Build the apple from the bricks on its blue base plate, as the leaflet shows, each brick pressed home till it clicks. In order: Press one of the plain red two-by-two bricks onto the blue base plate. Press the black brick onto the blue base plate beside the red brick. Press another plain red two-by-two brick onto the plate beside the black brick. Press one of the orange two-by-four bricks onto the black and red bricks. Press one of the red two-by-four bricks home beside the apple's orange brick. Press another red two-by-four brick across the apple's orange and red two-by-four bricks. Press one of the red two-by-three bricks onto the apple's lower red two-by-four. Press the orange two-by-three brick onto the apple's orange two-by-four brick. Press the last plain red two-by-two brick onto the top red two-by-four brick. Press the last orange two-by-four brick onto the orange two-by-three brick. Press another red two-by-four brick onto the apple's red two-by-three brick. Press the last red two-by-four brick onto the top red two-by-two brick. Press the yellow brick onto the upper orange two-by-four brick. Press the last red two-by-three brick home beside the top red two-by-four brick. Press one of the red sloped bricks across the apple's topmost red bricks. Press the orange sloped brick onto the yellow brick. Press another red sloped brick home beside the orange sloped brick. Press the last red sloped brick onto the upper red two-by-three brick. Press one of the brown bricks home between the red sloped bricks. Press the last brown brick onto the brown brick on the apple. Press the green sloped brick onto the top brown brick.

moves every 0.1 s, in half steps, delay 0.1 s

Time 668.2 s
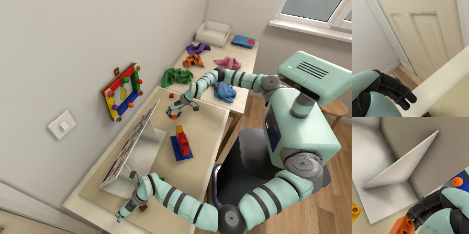C549 R512682407500600500401500488026t513520604i517559605m503559605e578652471 L460700294471594518553500585041t513488604i518434605m503434605e554647275

R539488427500482500500
R529492449498488499500
R516494474498492499500
hold
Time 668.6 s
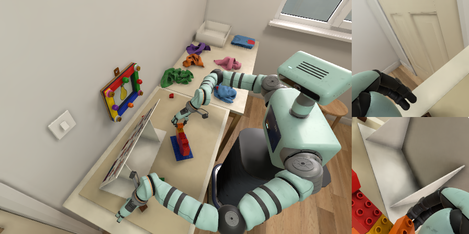C549 R519681392500600500403500476026t513520604i517559605m503559605e574652465 L460700294471594518553500585041t513488604i518434605m503434605e554647275

R503496500
hold
R502498501
R500504503502500501500
R500508503503498502500
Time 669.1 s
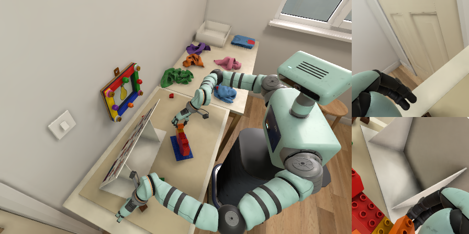C549 R519681392500600500403500475026t513520604i517559605m503559605e573652464 L460700294471594518553500585041t513488604i518434605m503434605e554647275

R503510502t500520494
R503508502
R502508501
R503510500
